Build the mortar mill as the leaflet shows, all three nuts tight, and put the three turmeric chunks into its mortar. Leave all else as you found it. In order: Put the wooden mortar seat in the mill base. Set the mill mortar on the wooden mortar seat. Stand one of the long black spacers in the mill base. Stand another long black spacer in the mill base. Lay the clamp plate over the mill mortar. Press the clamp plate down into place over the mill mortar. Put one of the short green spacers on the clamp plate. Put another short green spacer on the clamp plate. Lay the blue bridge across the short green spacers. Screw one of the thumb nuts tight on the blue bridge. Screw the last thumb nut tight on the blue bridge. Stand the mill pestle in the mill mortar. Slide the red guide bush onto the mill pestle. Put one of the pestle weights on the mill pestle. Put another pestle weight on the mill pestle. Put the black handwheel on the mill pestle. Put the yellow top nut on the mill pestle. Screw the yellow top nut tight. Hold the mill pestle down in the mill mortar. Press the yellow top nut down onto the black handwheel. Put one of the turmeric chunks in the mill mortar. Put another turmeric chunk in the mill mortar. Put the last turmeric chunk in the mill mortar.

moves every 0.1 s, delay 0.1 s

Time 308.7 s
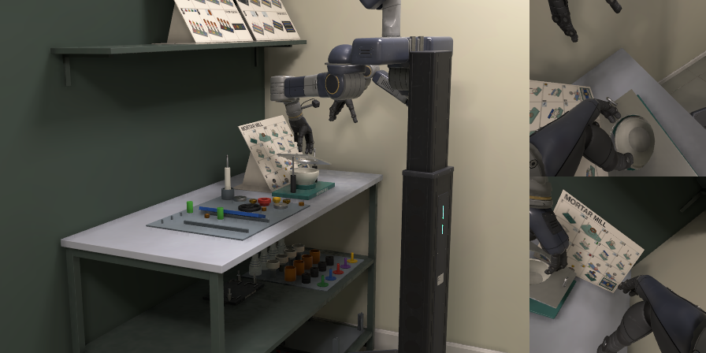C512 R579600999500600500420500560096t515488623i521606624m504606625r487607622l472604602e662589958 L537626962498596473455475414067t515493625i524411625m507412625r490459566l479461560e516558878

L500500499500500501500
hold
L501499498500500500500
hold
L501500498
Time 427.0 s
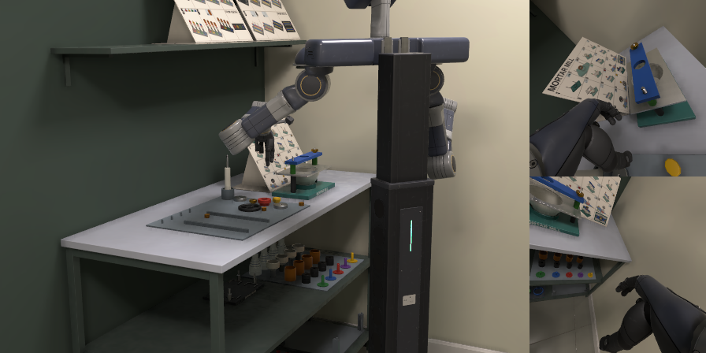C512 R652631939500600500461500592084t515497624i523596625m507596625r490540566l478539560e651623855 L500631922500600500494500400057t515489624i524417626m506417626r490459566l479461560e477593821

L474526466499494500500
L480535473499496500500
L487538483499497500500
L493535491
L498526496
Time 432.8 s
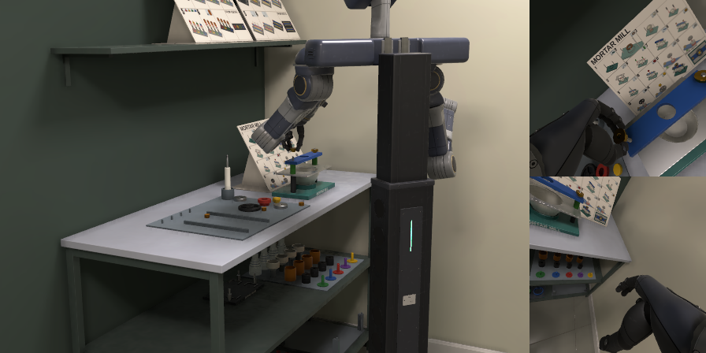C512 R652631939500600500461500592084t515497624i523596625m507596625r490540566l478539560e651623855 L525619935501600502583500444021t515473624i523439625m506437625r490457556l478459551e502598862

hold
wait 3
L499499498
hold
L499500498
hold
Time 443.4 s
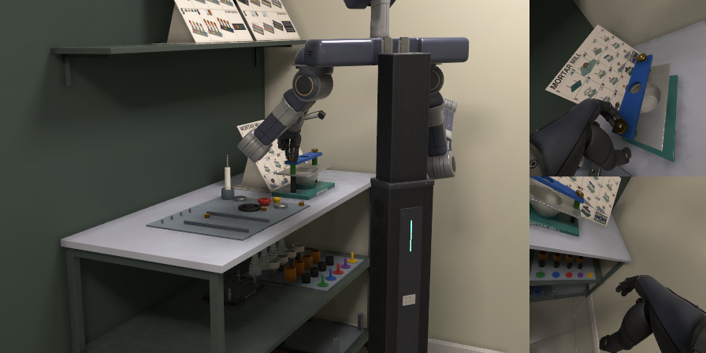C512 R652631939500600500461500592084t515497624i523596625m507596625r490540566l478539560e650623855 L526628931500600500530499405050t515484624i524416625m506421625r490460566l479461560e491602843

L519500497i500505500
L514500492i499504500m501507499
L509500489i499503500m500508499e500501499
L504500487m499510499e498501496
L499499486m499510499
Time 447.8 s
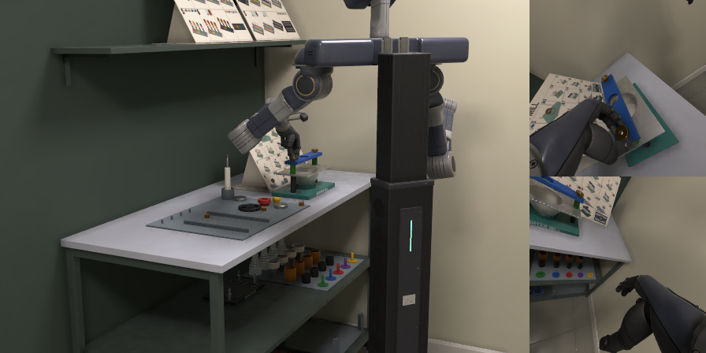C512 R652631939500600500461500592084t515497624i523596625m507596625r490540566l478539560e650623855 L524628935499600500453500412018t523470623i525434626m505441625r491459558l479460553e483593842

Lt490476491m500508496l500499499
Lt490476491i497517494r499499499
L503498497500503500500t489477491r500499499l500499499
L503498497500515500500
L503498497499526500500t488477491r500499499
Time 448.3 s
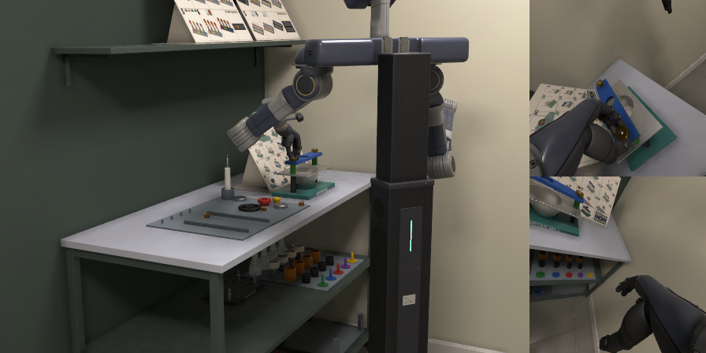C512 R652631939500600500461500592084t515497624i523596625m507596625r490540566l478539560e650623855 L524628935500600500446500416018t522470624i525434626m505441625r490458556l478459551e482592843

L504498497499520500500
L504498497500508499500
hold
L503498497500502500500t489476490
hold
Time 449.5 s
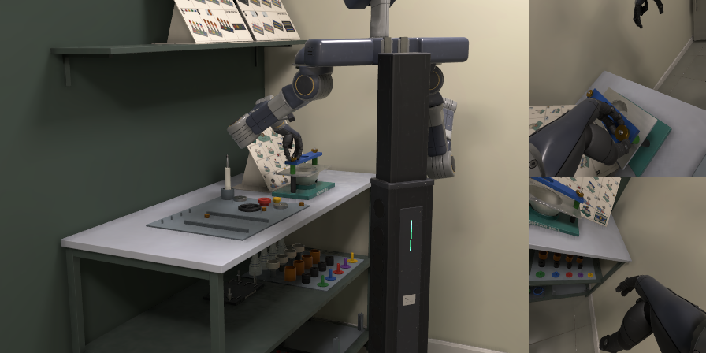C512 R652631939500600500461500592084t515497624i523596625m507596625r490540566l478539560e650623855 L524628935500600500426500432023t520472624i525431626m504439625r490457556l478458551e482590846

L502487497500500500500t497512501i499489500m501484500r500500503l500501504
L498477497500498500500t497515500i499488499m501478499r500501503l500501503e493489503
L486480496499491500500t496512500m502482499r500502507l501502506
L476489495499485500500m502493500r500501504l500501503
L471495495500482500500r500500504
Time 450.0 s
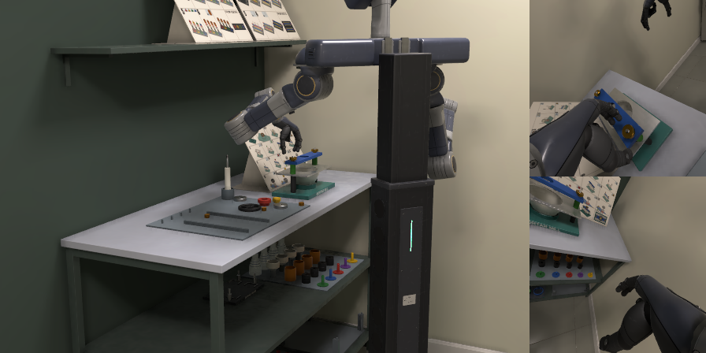C512 R652631939500600500461500592084t515497624i523596625m507596625r490540566l478539560e651623855 L520621934500600500433500426056t516487624i524418625m505416625r490459561l478460555e480587845

L470498494500481500500m500502500r500500502l500500502
L471498494500482500500m500502500r500500502
L471497494500482500500r500500502e495499485
L472498494500482501500r500500502l501500502
L472498495500482501500
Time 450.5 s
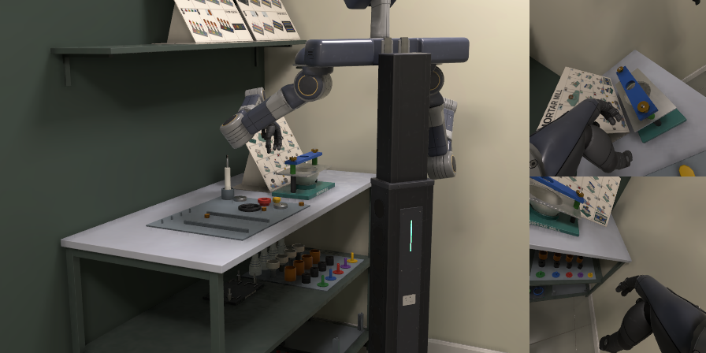C512 R652631939500600500461500592084t515497624i523596625m507596625r490540566l478539560e651623855 L504619931501600500463500407056t515489624i524417625m506418625r490459564l478460558e477589835

L472498495500482500500r500501501
L471498495500482500500
L471498495500482500500
L472498494500482500500e497498493
L472498494500482501500
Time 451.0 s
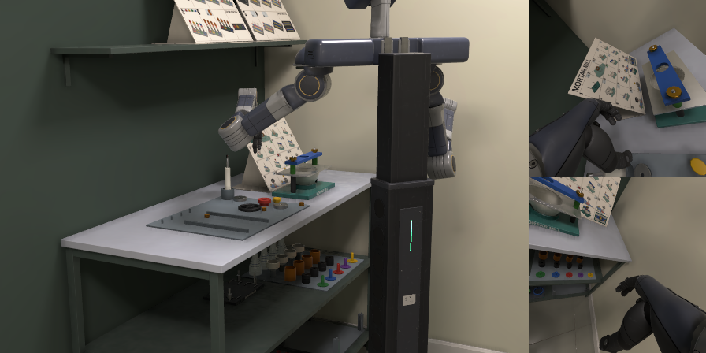C512 R652631939500600500461500592084t515497624i523596625m507596625r490540566l478539560e650623855 L488619929501600500497500400056t515489624i524417625m506418625r490460566l479461559e476590829

L471497495500482501500
L471497495500482500500
L472498495499482500500
L473498494499482501500
L474498495500483501500e498496499
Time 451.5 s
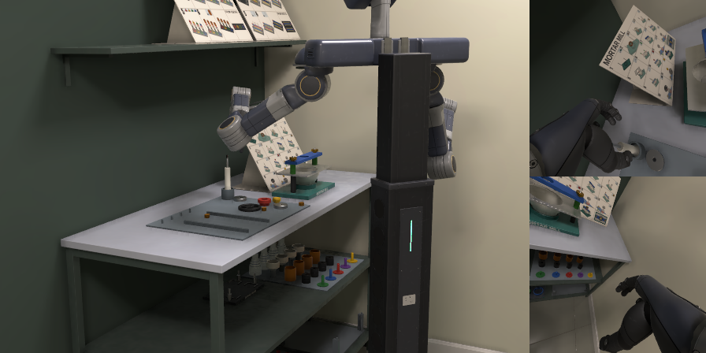C512 R652631939500600500461500592084t515497624i523596625m507596625r490540566l478539560e651623855 L471618926501600499532499405056t515489624i524417625m506418625r490460566l479461559e475589826

L476498495500485500500
L481499496500488500500
L489504498500493501500
L496508499500497501500
L500506499
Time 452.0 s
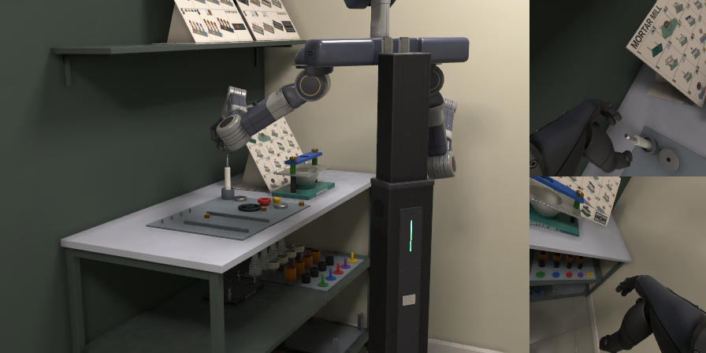C512 R652631939500600500461500592084t515497624i523596625m507596625r490540566l478539560e650623855 L461619924500600499552499414056t515489624i524417625m506418625r490460566l479461559e475588826

hold
L501500499
L501500499
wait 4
L502499499
hold
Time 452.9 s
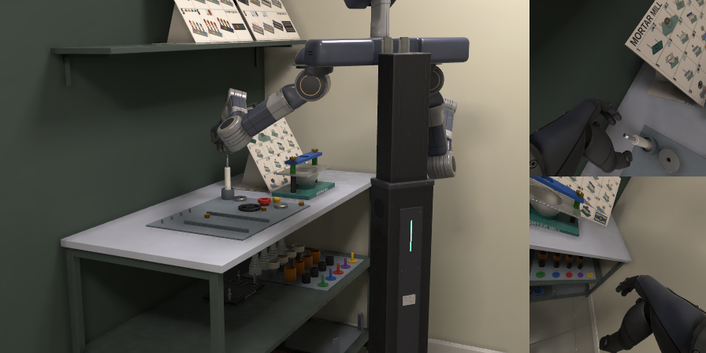C512 R652631939500600500461500592084t515497624i523596625m507596625r490540566l478539560e650623855 L461620924500600500552500415056t515489624i524417625m506418625r490460566l479461559e475589826

hold
hold
L501507500t500495500i500505500m500505500
L502515501
L502519501t500495500i500505500
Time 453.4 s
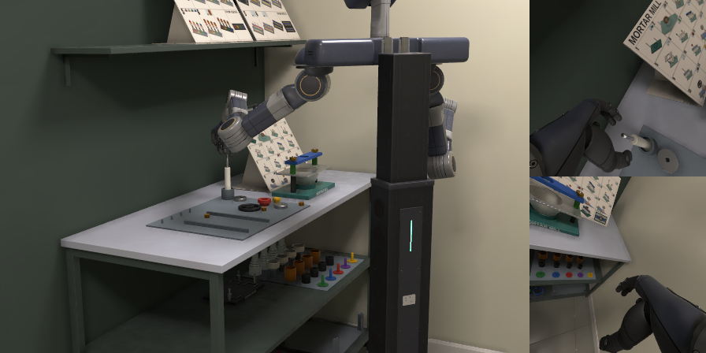C512 R652631939500600500461500592084t515497624i523596625m507596625r490540566l478539560e650623855 L462622924500600499552499415052t515487624i524420625m506421625r490460566l479461559e476590826

L501521500t500496500i500505500m500504500
L501520499501500500500t500496500i500505500m500504500e504507497
L501519499m500504500
L500515499t500497500i500504500m500504500
L501511499t499497500i500504500m500504500
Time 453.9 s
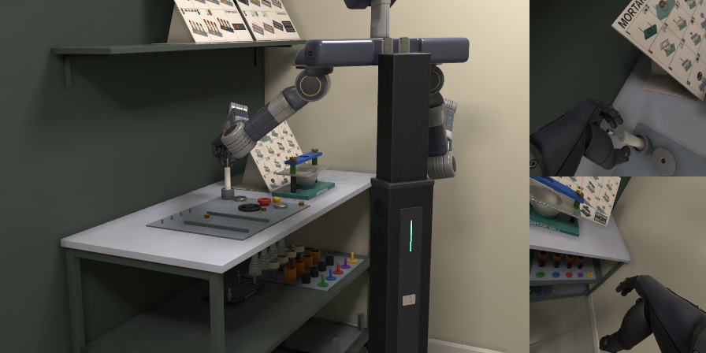C512 R652631939500600500461500592084t515497624i523596625m507596625r490540566l478539560e651623855 L462634925500600500552500415039t516481624i524427625m506427625r490460566l479461559e479595825

L501507499t499497500m500504500
L500504499t500496500i500504500m500504500
Li500504500m500504500
Lt500496500m500504500
Lt500496500i500504500m500504500
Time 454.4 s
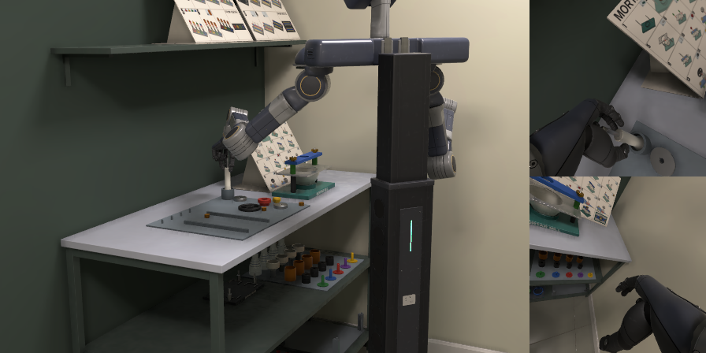C512 R652631939500600500461500592084t515497624i523596625m507596625r490540566l478539560e651623855 L462637925500600500552500414028t515476624i524433625m506433625r490460566l479461559e480596824

Li500504500m500504500
Lt500496500m500504500
Lt500496500i500504500m500504500
Lt500496500i500504500m500504500
Lt500501500m500499500
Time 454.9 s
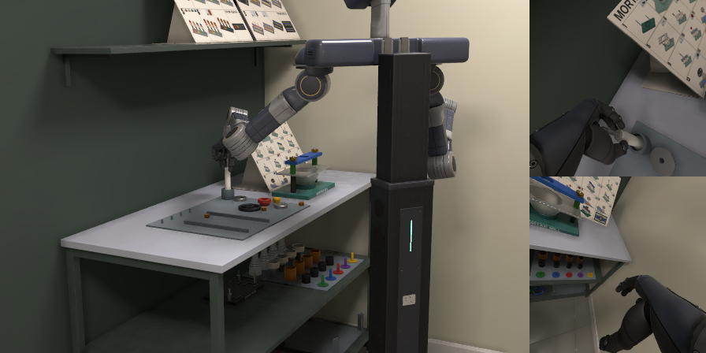C512 R652631939500600500461500592084t515497624i523596625m507596625r490540566l478539560e651623855 L462637925500600500552500415018t515471624i524438625m506438625r490460566l479461559e480596824

Li500504500m500499500
L501500499i500504500
Li499505500
Lt500494499i499501499m500502499
Lt501488497i499502498m500505498r500500497l500500498
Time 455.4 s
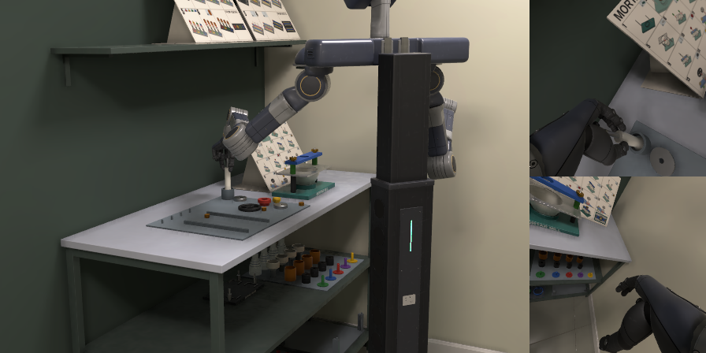C512 R652631939500600500461500592084t515497624i523596625m507596625r490540566l478539560e651623855 L462637925500600500552500415018t515473624i524443626m506438625r490460566l479461559e480596824

Lt501486497i499503498m500506498
Li499505498r500500497l501500497
Lt501486496i499507498m499507497r500500497
Lt501484495i498508497m499509496r500500497l501499498
Lr500500497l500500498
Li498508497r500500497l500500498
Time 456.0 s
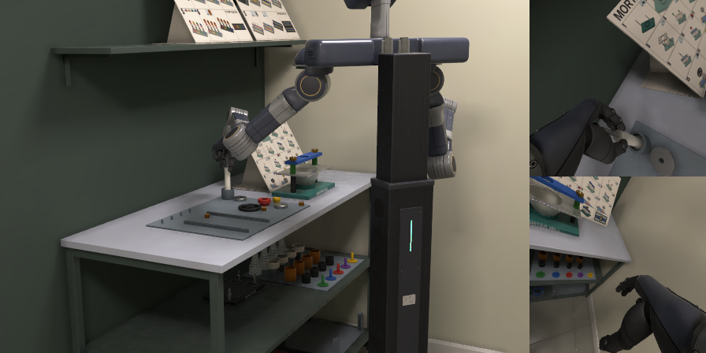C512 R652631939500600500461500592084t515497624i523596625m507596625r490540566l478539560e651623855 L462637925500600500552500415014t515469624i524442625m506439625r490460561l479460556e480597824

L500493499l500500498
L500484499r500499497l500499498
L502475500
L505470501500501500500
L515470505500502500500t502481494i499509497m500510496r499499499l500499498e492486510
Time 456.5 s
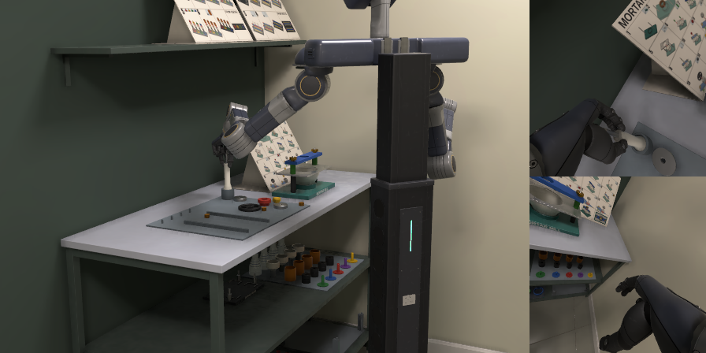C512 R652631939500600500461500592084t515497624i523596625m507596625r490540566l478539560e651623855 L462631925500600500552500414014t515469624i523443625m506439625r490459558l479459553e479595825

L531473512500505500500t502479493i499510497m500511496e494487516
L542476517500507500500t502477492i498511496m500513495r500499499e497489523
L545477519500507500500m499513494r500498499e499489527
L546476519500506500500t502476491i497511496m499514494e501488529
L546476518500506500500e503487531
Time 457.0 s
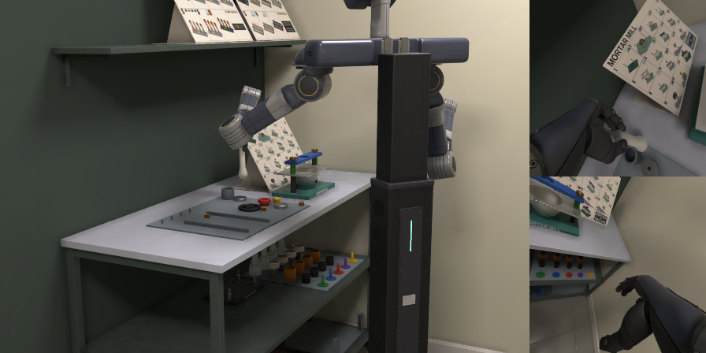C512 R652631939500600500461500592084t515497624i523596625m507596625r490540566l478539560e651623855 L479617932500600500544500410013t515469624i524443625m506439625r490458556l478458551e476588834

L545477518500507500500e505486532
L544477518500507499500e507485532
L544477518500507499500e509484533
L544477518500507500500e511483534
L545477518500507500500e514483534
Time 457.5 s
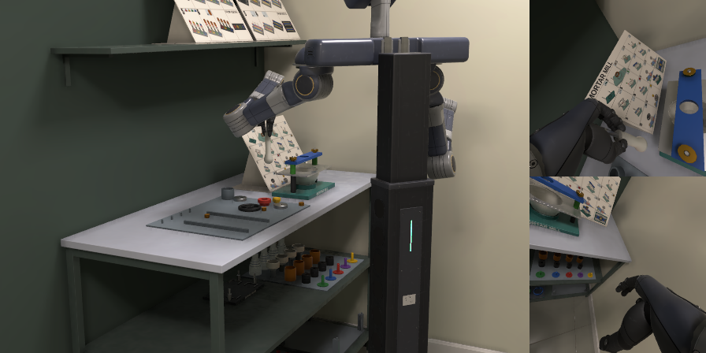C512 R652631939500600500461500592084t515497624i523596625m507596625r490540566l478539560e650623855 L503604943501600500532500405013t515469624i523443625m506439625r490457556l478458551e479580852

L545477518500507500500e517482533
L545477517500506500500e519480532
L544477517501506500500
L539484515501506499500
L531497512500505499500
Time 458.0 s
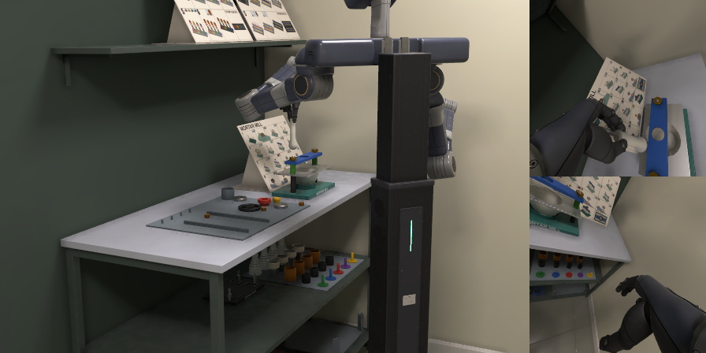C512 R652631939500600500461500592084t515497624i523596625m507596625r490540566l478539560e650623855 L528592954500600500519499402013t515469624i523443625m506439625r490457556l478458551e489570870

L519507508500503500500
L508511502
L501509498
L499504498
hold
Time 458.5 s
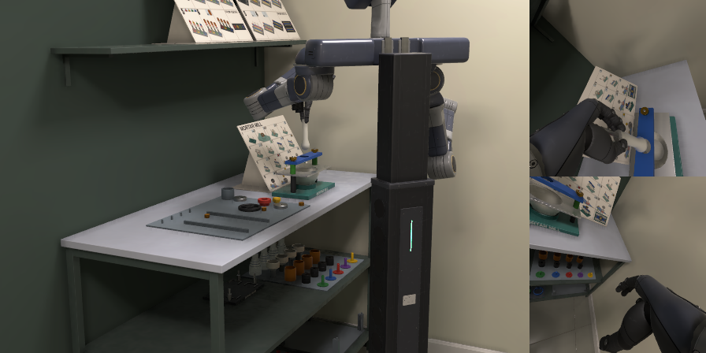C512 R652631939500600500461500592084t515497624i523596625m507596625r490540566l478539560e650623855 L538595958501600499515499401013t515469624i523443625m506439625r490457556l478458551e495571875

hold
L499508498502501501500
L498517498503501502500e496508494
L498517498
L498513498
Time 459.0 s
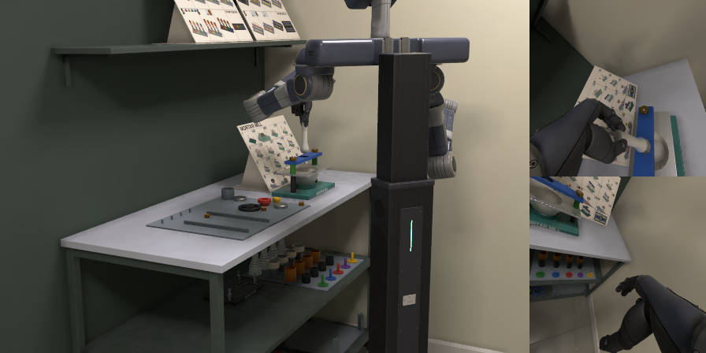C512 R652631939500600500461500592084t515497624i523596625m507596625r490540566l478539560e651623855 L538600958499600501514502401013t515469624i523443625m506439625r490457556l478458551e494573873

L500511498m499514493
L501511498
L500511499
L500513499
L499516498
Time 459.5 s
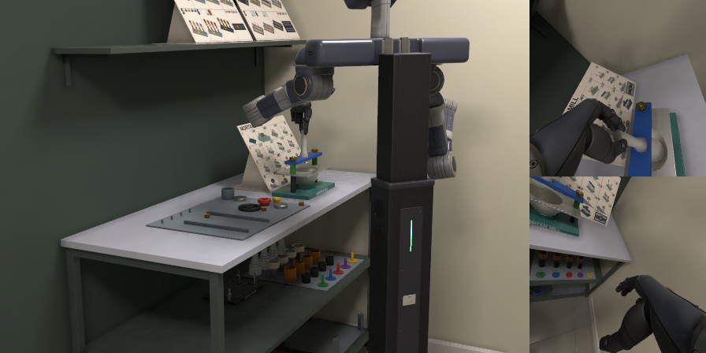C512 R652631939500600500461500592084t515497624i523596625m507596625r490540566l478539560e651623855 L537607958499600502514502401013t515469624i523443625m505439625r490457556l478458551e494577871

L499519498
L500526499
L500530499t501477492m500514493e502512494
L500526498e502509495
L499519499e502508496
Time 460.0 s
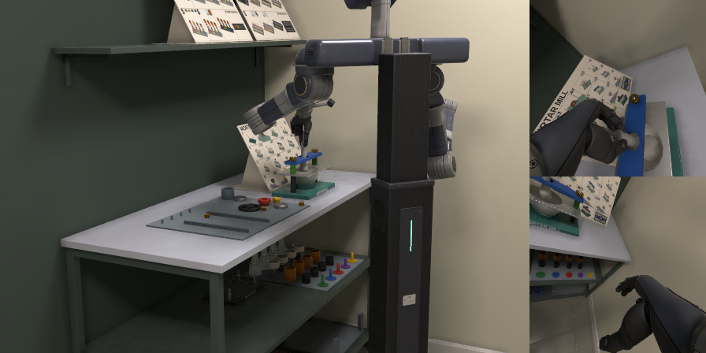C512 R652631939500600500461500592084t515497624i523596625m507596625r490540566l478539560e651623855 L537620958499600502514502401013t515469624i523443625m505439625r490457556l478458551e495583868

L500514499e502506498
L500509498
L500504498
hold
hold
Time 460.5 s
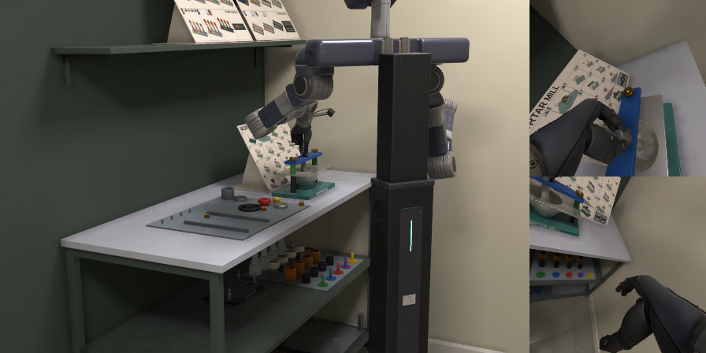C512 R652631939500600500461500592084t515497624i523596625m507596625r490540566l478539560e651623855 L537628958499600502514502401013t514469624i523444625m505439625r490457556l478458551e495586867

hold
hold
L499500499
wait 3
L499501499t500488497i499505499m500507497
Lt500501500i500501500m500501500
Lt500501500i500498500m500499500
Lt500502500i500497500m500497500
Lt500503500i500496500m500496500
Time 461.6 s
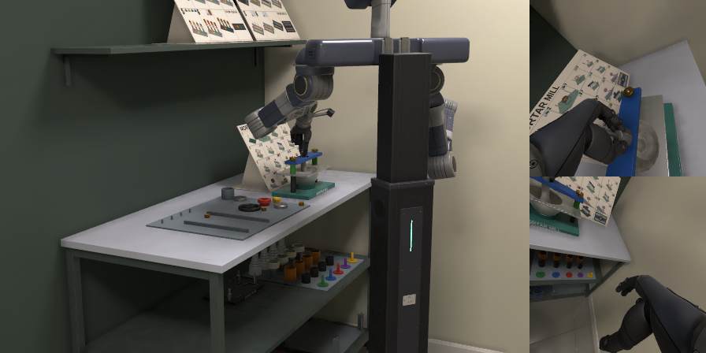C512 R652631939500600500461500592084t515497624i523596625m507596625r490540566l478539560e651623855 L537628958499600502514502401016t514472624i523443625m505439625r490457556l478458551e495586867

L500499498t500507500i500489500m500492500r500501502l500501501
L500486498t501515500i500483500m500484500r500503503l501503503
L500472498t501520500i500480500m500480500r500501505l501502505
L499459498t501522500i500475500m501478500r500501503
L497454495500499500500t500514500m501485500r500499505l500500502e493478508
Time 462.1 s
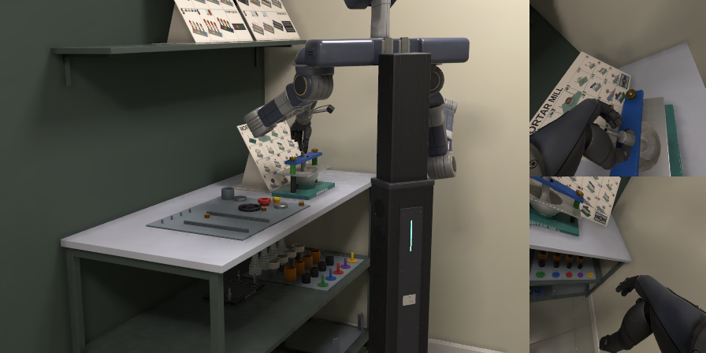C512 R652631939500600500461500592084t515497624i523596625m507596625r490540566l478539560e651623855 L537622958499600502514502401047t515485625i523425626m505422626r490459559l479461554e495585868

L489465482500498500500r500501505l500499503
L479483468500496500500l500500503
L475504461500495500500r500501503
L474519460499496500500
L474526461499496500500l500500501e485521459
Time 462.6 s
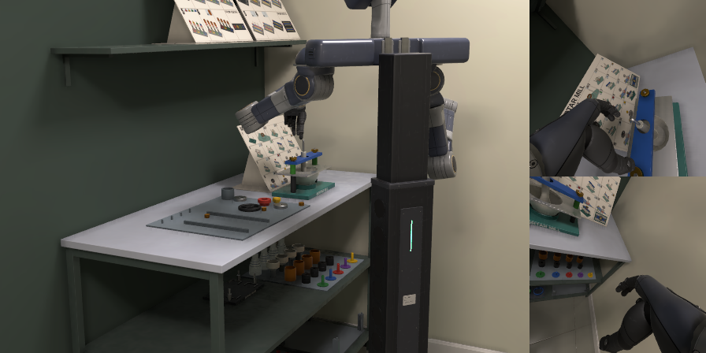C512 R652631939500600500461500592084t515497624i523596625m507596625r490540566l478539560e651623855 L529609947499600503519503402077t515499625i523407625m506407626r490460565l478461558e487583861

L475527462499495500500e488520457
L475527462499495500500e492522455
L475527463499496500500e496521453
L476527463499496500500e500519451
L476527462499496500500e503517449
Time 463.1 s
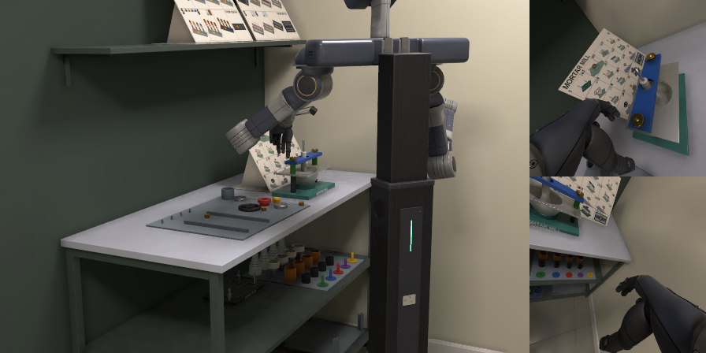C512 R652631939500600500461500592084t515497624i523596625m507596625r490540566l478539560e651623855 L515624926499600502527502404077t515499625i523407625m506407626r490460566l478461559e481595835

L475526462499495500500e506515448
L476526462500495499500e509511448
L477527463500496499500
L477527465499496500500
L483528474499497500500
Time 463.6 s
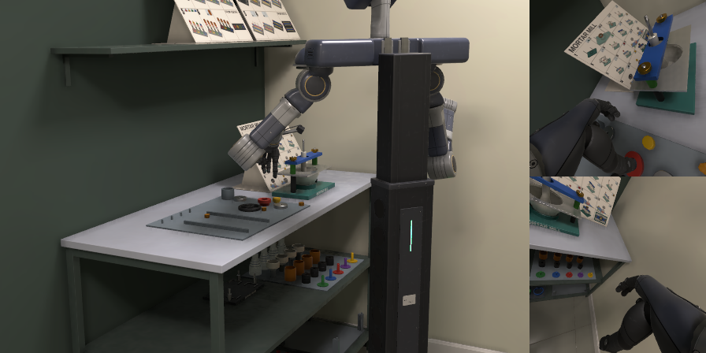C512 R652631939500600500461500592084t515497624i523596625m507596625r490540566l478539560e651623855 L502639905500600501536501407077t515499625i523407625m506407626r490460566l478461559e486602806

L489528483499498500500
L495522492
L499514498
L500507499
L500503499
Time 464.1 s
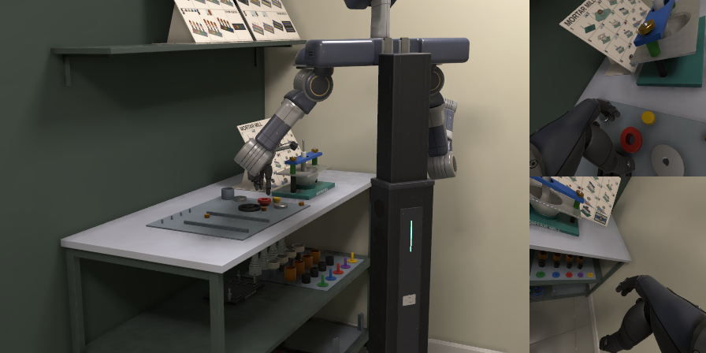C512 R652631939500600500461500592084t515497624i523596625m507596625r490540566l478539560e651623855 L497652897500600500539500408077t515499625i523407625m506407626r490460566l478461559e491604795

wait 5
L501499499
hold
hold
hold
L501503499t500496500i500505500m500505500
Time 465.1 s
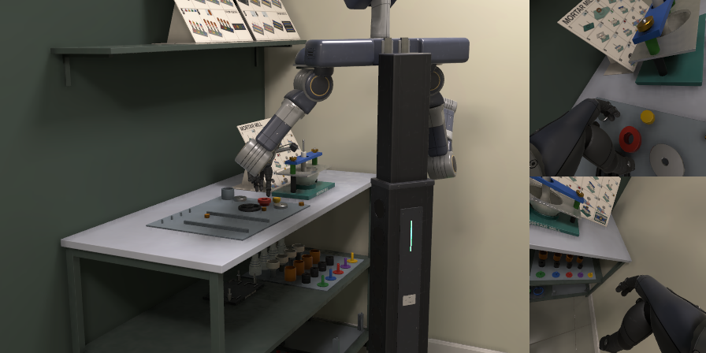C512 R652631939500600500461500592084t515497624i523596625m507596625r490540566l478539560e651623855 L497653897500600500539500408077t515499625i523407625m506407626r490460566l478461559e491604795

L503508499
L502511499t500496500m500505500
L501511499500499500500t500496500i500505500m500505500
L501509499t500496500m500505500
L501507499t500496500i500505500m500505500
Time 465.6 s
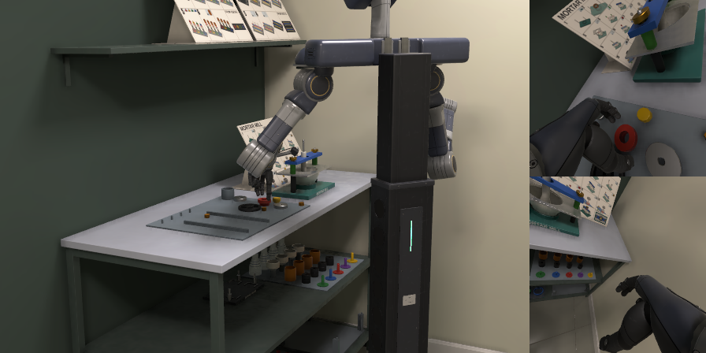C512 R652631939500600500461500592084t515497624i523596625m507596625r490540566l478539560e651623855 L497658897500600500539500408067t515495625i523413625m506413626r490460566l478461559e493605795

L500505499t500496500i501505500m500505500
L500503499t500496500i501505500m500505500
Lt500496500i500505500m500505500
Lt500496500i500505500m500506500
Lt500496500i500505500m500506500
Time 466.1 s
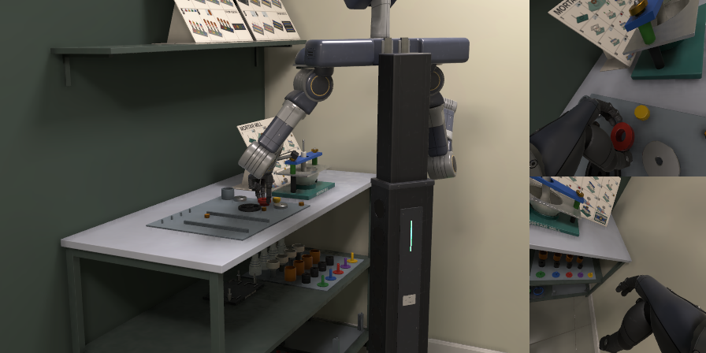C512 R652631939500600500461500592084t515497624i523596625m507596625r490540566l478539560e651623855 L497660897500600500539500408053t515489625i524421625m506421626r490460566l478461559e494606795

Lt500496500i500505500m500506500
Lt500496500i500505500m500501500
Lt500501500i500505500
Lt500496500i500502500m500503499
Lt501488499i499504499m500507498r500500498l501500498
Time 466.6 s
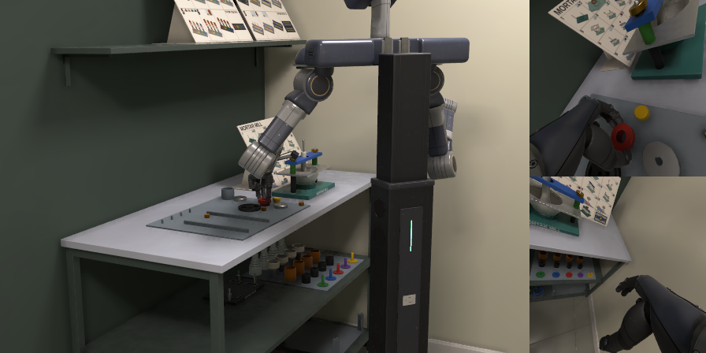C512 R652631939500600500461500592084t515497624i523596625m507596625r490540566l478539560e651623855 L497660897500600500539500408047t515487625i524427626m506425626r490460566l478461559e494606795

Lt502481497i499507498m500509497r500500497
Lt502481496m500509497l501499497
L500498499t501480496i499509498m500510497r500500497
L501487499t501481497r500500497l501500498
L501474499r500500497l500500498e491493502
L501461500r500500497l500500498e487490505
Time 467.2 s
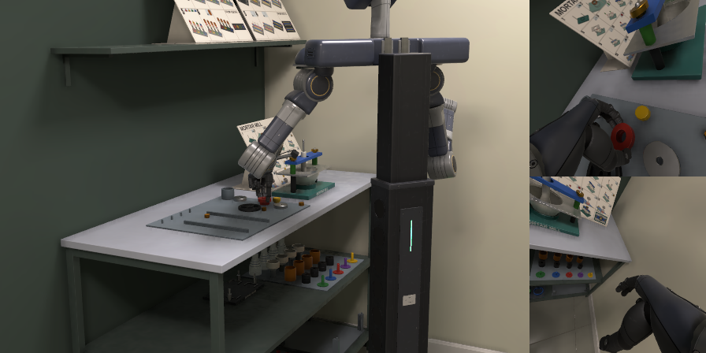C512 R652631939500600500461500592084t515497624i523596625m507596625r490540566l478539560e651623855 L497658897500600500539500408043t515485624i524427625m507427625r490460562l479460556e493606795

L501452501e486491510
L506451508500498500500r500499497l500499498e487495522
L512454517500496500500e487498538
L518460526500494500500e488498553
L522466533500493500500r500499498l500499498e491496562
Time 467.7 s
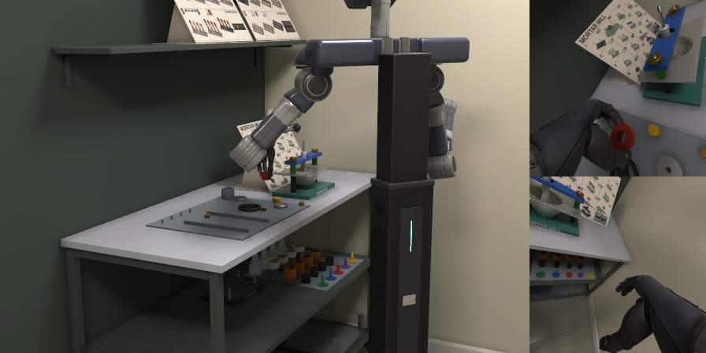C512 R652631939500600500461500592084t515497624i523596625m507596625r490540566l478539560e651623855 L500634901500600500542500409043t515485624i524427625m507427625r490459558l479459553e486602804

L524471536500492500500e495491567
L525475538500491500500e500487568
L526476539500491501500t500481497r499498499e505483566
L527475538501492500500e511479563
L527475538501492500500e516478558
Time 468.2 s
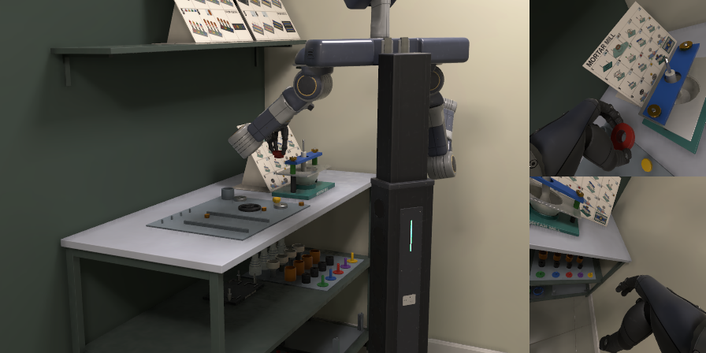C512 R652631939500600500461500592084t515497624i523596625m507596625r490540566l478539560e651623855 L512618922500600500556500417043t515485624i524427625m507427625r490458556l478458551e484596841

L526476538501491500500e521476554
L526476539501491500500e525474550
L526476538500492500500e528473546
L526476537500492500500e531471542
L525478536501492500500
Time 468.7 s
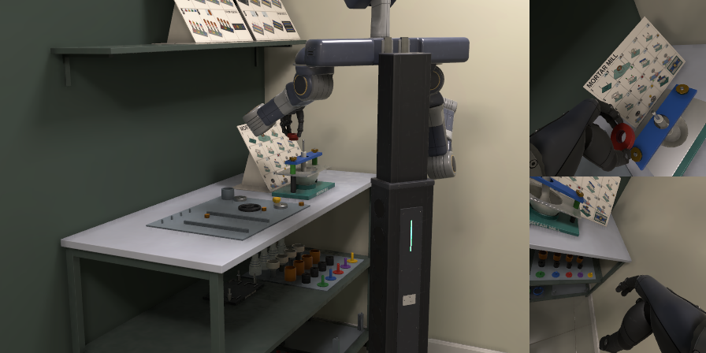C512 R652631939500600500461500592084t515497624i523596625m507596625r490540566l478539560e650623855 L527605944501600500569499428043t515485624i524427625m507427625r490457556l478458551e496582870

L520490530501493500500
L514503521501495500500
L506509510
L501510502
L499508499
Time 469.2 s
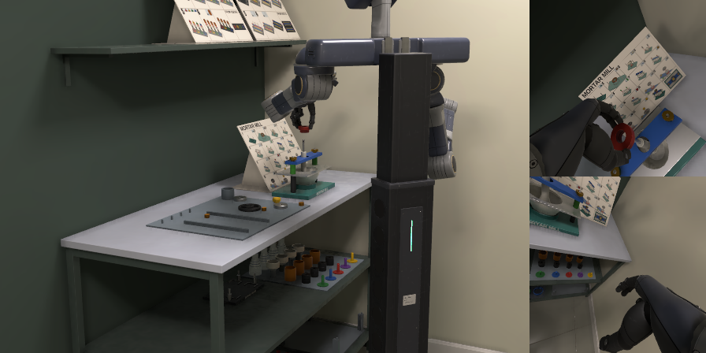C512 R652631939500600500461500592084t515497624i523596625m507596625r490540566l478539560e650623855 L537601959501600500577499436043t515485624i524427625m507427625r490457556l478458551e510574882

L499503499501500500500
hold
L500500498t502481497
hold
hold
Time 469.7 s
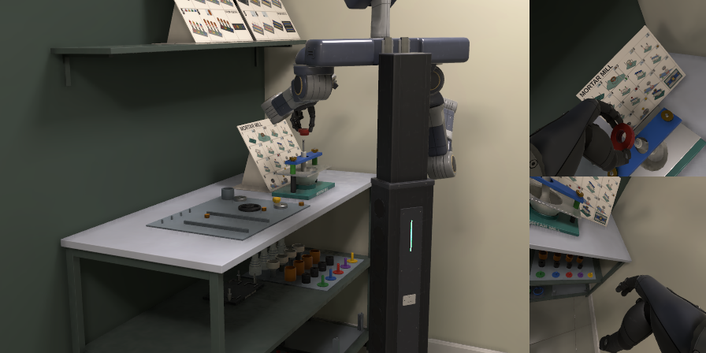C512 R652631939500600500461500592084t515497624i523596625m507596625r490540566l478539560e650623855 L537604959501600501577500436043t515485624i524427625m507427625r490457556l478458551e510575882

hold
hold
L499499498
L498499498
hold
L499499498
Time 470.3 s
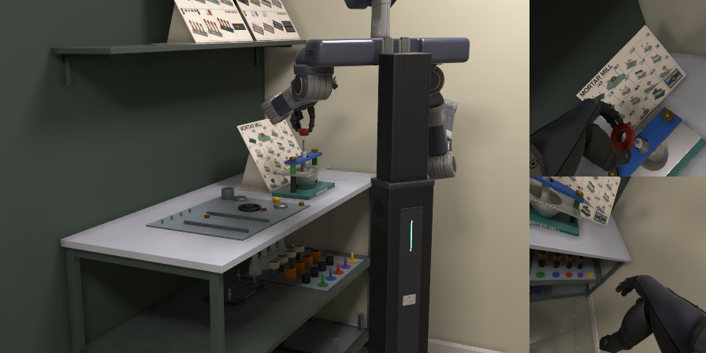C512 R652631939500600500461500592084t515497624i523596625m507596625r490540566l478539560e651623855 L536604959501600501577500436043t515485624i524427625m507427625r490457556l478458551e510575882

hold
hold
L500510499
L499522499
L499528498
L499528498
